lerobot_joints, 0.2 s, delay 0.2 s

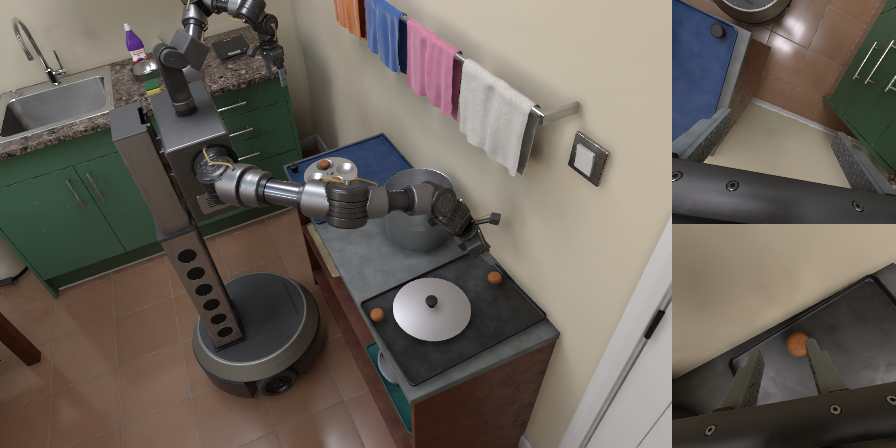R joints 100 53 -124 60 -41 2 -59, 689 -620 112, 52 -16 -84, -30 -95 0, 46. L joints 146 51 -128 122 -80 33 163, 412 371 308, 0 0 -100, -16 99 0, 110. Torso joints 667. Base. Camera 46 -1363 1184, 20 69 -69, 91 -39 -12
{"right_j1.pos": 99.7, "right_j2.pos": 53.2, "right_j3.pos": -123.5, "right_j4.pos": 59.8, "right_j5.pos": -40.7, "right_j6.pos": 1.8, "right_j7.pos": -59.4, "right_grip.pos": 42, "left_j1.pos": 146.2, "left_j2.pos": 50.6, "left_j3.pos": -127.5, "left_j4.pos": 122.4, "left_j5.pos": -80.3, "left_j6.pos": 32.6, "left_j7.pos": 162.6, "left_grip.pos": 100, "t1.pos": 667.2, "forward.pos": 0.0, "left.pos": 0.0, "turn_left.pos": 0.0}

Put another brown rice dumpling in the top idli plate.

{"right_j1.pos": 91.7, "right_j2.pos": 49.6, "right_j3.pos": -123.1, "right_j4.pos": 48.0, "right_j5.pos": -33.8, "right_j6.pos": 7.4, "right_j7.pos": -61.8, "right_grip.pos": 42, "left_j1.pos": 146.2, "left_j2.pos": 50.6, "left_j3.pos": -127.5, "left_j4.pos": 122.5, "left_j5.pos": -80.4, "left_j6.pos": 32.6, "left_j7.pos": 162.6, "left_grip.pos": 100, "t1.pos": 667.2, "forward.pos": 0.0, "left.pos": 0.0, "turn_left.pos": 0.0}
